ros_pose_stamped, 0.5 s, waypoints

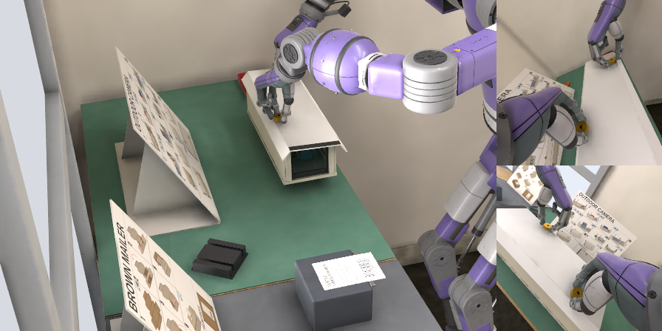R 434 -208 125, 0 -1 -100, 98 22 -1, 18, tips 16 29 124, 24 62 125, 6 63 125, -10 40 61. L 528 -19 124, 0 0 -100, -44 90 0, 18, tips 14 -30 124, 24 -63 126, 6 -62 125, -10 -41 62. Base. Camera 908 1471 959, -17 -83 -53, -97 24 -6
right_pose: {position: {x: 0.4343, y: -0.2077, z: 0.1246}, orientation: {x: 0.625, y: 0.781, z: -0.004, w: 0.001}}
right_gripper: {position: 0.0184}
right_thumb: {thumb_x: 0.0156, thumb_y: 0.0294, thumb_z: 0.1244}
right_index: {index_x: 0.0238, index_y: 0.0623, index_z: 0.1249}
right_middle: {middle_x: 0.0063, middle_y: 0.0631, middle_z: 0.1247}
right_ring: {ring_x: -0.0100, ring_y: 0.0405, ring_z: 0.0609}
left_pose: {position: {x: 0.5278, y: -0.0186, z: 0.1244}, orientation: {x: 0.224, y: -0.975, z: -0.002, w: 0.001}}
left_gripper: {position: 0.0178}
left_thumb: {thumb_x: 0.0139, thumb_y: -0.0298, thumb_z: 0.1244}
left_index: {index_x: 0.0245, index_y: -0.0627, index_z: 0.1258}
left_middle: {middle_x: 0.0062, middle_y: -0.0624, middle_z: 0.1248}
left_ring: {ring_x: -0.0097, ring_y: -0.0405, ring_z: 0.0622}
base: {forward: 0.0000, left: 0.0000, turn_left: 0.000}

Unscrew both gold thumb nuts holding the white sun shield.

right_pose: {position: {x: 0.4352, y: -0.2080, z: 0.1246}, orientation: {x: 0.231, y: 0.973, z: -0.001, w: 0.001}}
right_gripper: {position: 0.0034}
right_thumb: {thumb_x: 0.0157, thumb_y: 0.0417, thumb_z: 0.1205}
right_index: {index_x: 0.0229, index_y: 0.0567, index_z: 0.1231}
right_middle: {middle_x: 0.0061, middle_y: 0.0576, middle_z: 0.1228}
right_ring: {ring_x: -0.0099, ring_y: 0.0415, ring_z: 0.0569}
left_pose: {position: {x: 0.5275, y: -0.0195, z: 0.1253}, orientation: {x: 0.620, y: -0.784, z: 0.000, w: 0.003}}
left_gripper: {position: 0.0023}
left_thumb: {thumb_x: 0.0167, thumb_y: -0.0438, thumb_z: 0.1203}
left_index: {index_x: 0.0225, index_y: -0.0548, index_z: 0.1228}
left_middle: {middle_x: 0.0061, middle_y: -0.0567, middle_z: 0.1227}
left_ring: {ring_x: -0.0097, ring_y: -0.0411, ring_z: 0.0579}
base: {forward: 0.0000, left: -0.0002, turn_left: 0.000}
